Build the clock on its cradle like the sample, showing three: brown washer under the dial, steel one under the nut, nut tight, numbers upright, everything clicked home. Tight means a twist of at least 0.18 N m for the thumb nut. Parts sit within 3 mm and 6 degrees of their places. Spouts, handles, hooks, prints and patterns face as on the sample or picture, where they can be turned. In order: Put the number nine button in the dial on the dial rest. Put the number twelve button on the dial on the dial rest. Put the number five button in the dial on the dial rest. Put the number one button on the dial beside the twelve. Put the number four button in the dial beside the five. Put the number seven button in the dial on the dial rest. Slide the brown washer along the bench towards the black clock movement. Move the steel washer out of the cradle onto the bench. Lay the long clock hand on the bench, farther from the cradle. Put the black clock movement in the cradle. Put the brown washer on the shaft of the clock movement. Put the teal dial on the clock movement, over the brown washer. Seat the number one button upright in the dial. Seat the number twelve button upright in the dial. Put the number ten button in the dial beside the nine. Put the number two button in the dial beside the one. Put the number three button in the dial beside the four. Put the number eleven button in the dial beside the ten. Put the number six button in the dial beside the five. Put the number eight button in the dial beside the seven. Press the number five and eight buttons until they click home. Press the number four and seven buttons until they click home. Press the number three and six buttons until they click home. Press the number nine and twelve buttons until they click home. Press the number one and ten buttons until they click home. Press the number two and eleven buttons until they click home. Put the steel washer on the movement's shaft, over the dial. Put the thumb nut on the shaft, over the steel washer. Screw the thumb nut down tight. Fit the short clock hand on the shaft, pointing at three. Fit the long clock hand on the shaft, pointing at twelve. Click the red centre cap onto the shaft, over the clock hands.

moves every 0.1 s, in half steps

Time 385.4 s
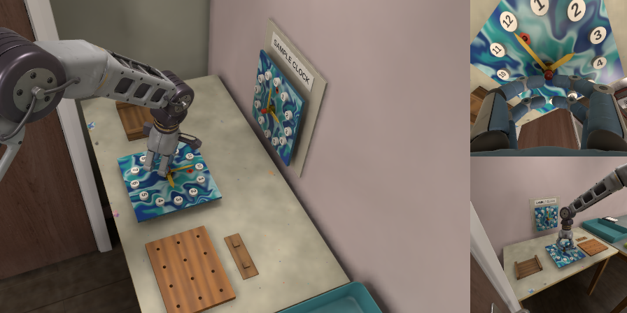C546 R473712441486599504478500402010t518487631i518513631m482512630r482487630e435596377

Rt500503500i500495500m500495500r500505500
Rt500503500i500495500m500495500r500505500
Rt500504500i500495500m500495500r500505500
R500502500t500504500i500495500
R500506500t500499500i500499500m500499500r500501500
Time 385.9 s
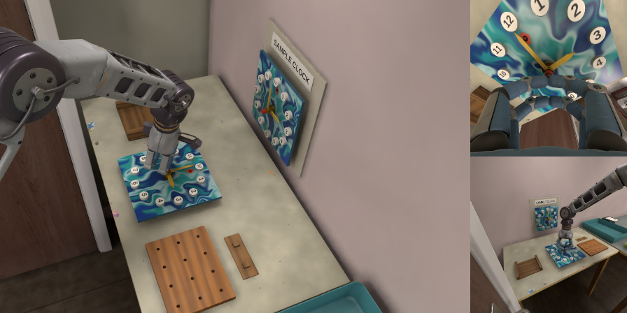C546 R473711441486599504478500402000t518493631i518507631m482507631r482493631e435596377

R500510500t500502499i500496498m500496498r500504498
R498512499t500502498m500495497r500505497
R499516497t500506497i500491495m500490494r500510494
R499520497t500509494i500486491m500485490r500515490
R499522497t500510495i500485491m500483489r500517489
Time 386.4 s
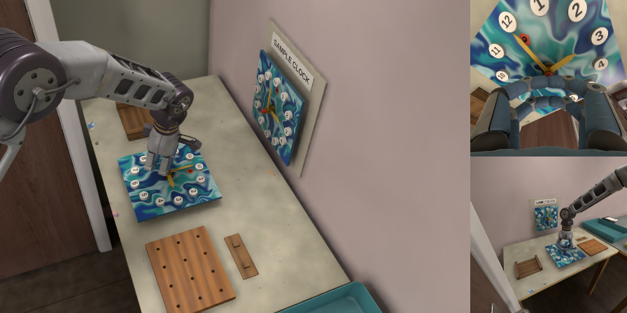C546 R473713440486599504478501402000t518494628i518505628m482506631r482494631e435596377

R498524499
R499524497
R499524497
R499524497
hold
R499524497499500504500
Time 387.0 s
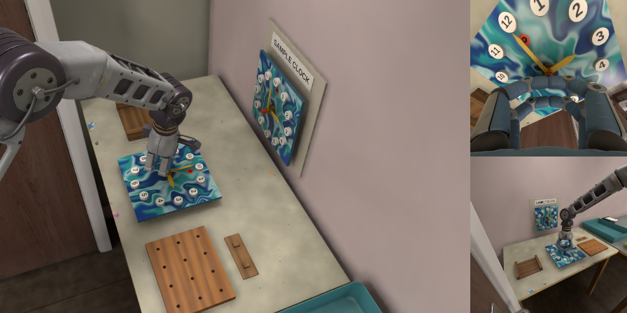C546 R473713441487599504478501402000t518495627i518505627m482506631r482494631e435596377

hold
hold
R499514497
R499500497t500508497i500486494m500484489r500516489
R498478499t500496509i500499509m500498505r500502505
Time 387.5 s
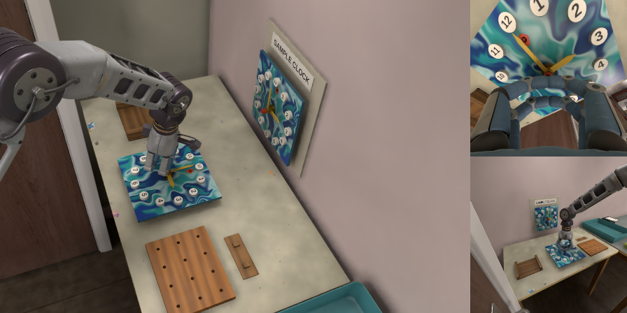C546 R473713440487599503478500402000t518494629i518504629m482506631r482494631e435596377

R500452500t500466521i500537522m500535520r500465520
R511420497t500440518i500561518m500559517r500441517
R524404491t500441507i500563507m500563507r500438507
R548404482t500464498i500540497m500541497r500459497
R567416475t500486497
